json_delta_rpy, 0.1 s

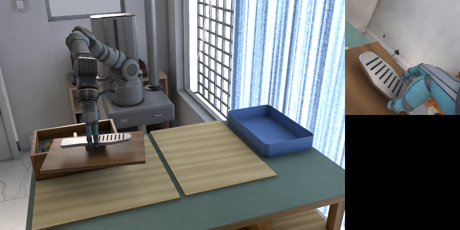R 590 -194 180, 0 0 -100, 98 -20 0, 47, tips 13 8 105, 18 68 105, 4 68 105. Base. Camera 1516 -239 659, -87 27 -41, 31 95 -3

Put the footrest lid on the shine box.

{"arm": {"position": {"x": -5.3, "y": -1.7, "z": -0.1}, "rotation": {"roll": 0.0, "pitch": 0.0, "yaw": -4.2}, "grip": 0.40}}
